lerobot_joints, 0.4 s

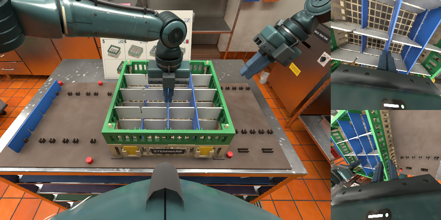R joints 106 54 -107 83 127 -74 23, 519 -245 213, 1 50 -86, -1 -86 -50, 15. L joints 106 8 -111 80 109 -74 67, 481 -9 146, 0 0 -100, -1 -100 0, 2. Torso joints 467. Base. Head 0 48. Camera 108 0 503, 67 0 -74, 0 -100 0
{"right_j1.pos": 106.3, "right_j2.pos": 54.0, "right_j3.pos": -106.9, "right_j4.pos": 82.6, "right_j5.pos": 127.4, "right_j6.pos": -74.5, "right_j7.pos": 23.1, "right_grip.pos": 13, "left_j1.pos": 105.5, "left_j2.pos": 7.5, "left_j3.pos": -111.3, "left_j4.pos": 80.3, "left_j5.pos": 108.9, "left_j6.pos": -74.5, "left_j7.pos": 66.6, "left_grip.pos": 2, "t1.pos": 467.1, "forward.pos": 0.0, "left.pos": 0.0, "turn_left.pos": 0.0, "pan.pos": -0.1, "tilt.pos": 48.1}

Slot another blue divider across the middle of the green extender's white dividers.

{"right_j1.pos": 106.3, "right_j2.pos": 54.0, "right_j3.pos": -106.9, "right_j4.pos": 82.6, "right_j5.pos": 127.4, "right_j6.pos": -74.5, "right_j7.pos": 23.1, "right_grip.pos": 13, "left_j1.pos": 105.2, "left_j2.pos": 7.5, "left_j3.pos": -111.4, "left_j4.pos": 80.4, "left_j5.pos": 108.5, "left_j6.pos": -74.2, "left_j7.pos": 66.7, "left_grip.pos": 0, "t1.pos": 467.2, "forward.pos": -0.1, "left.pos": 0.1, "turn_left.pos": 0.0, "pan.pos": 0.0, "tilt.pos": 48.0}
